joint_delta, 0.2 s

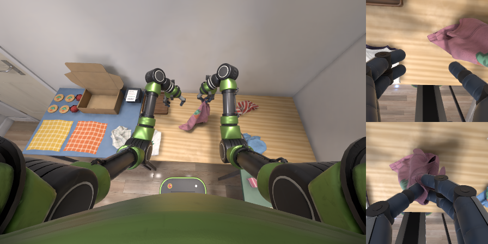R joints -2 21 96 41 -108 102, 592 -135 323, 10 -2 -100, 8 -100 3, 0, tips 0 -11 144, 12 1 146, -12 1 145. L joints -10 21 91 43 -101 108, 580 50 298, 3 -4 -100, -8 -100 4, 59, tips 0 39 145, 12 -37 147, -12 -37 147. Torso joints 818. Base. Head 0 63. Camera 99 0 1003, 45 0 -89, 0 -100 0

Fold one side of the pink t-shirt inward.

R500492533490486446500t500528483i500478487m500481489 L518493483529499428501t500500500i500498500m500499500 B500500500
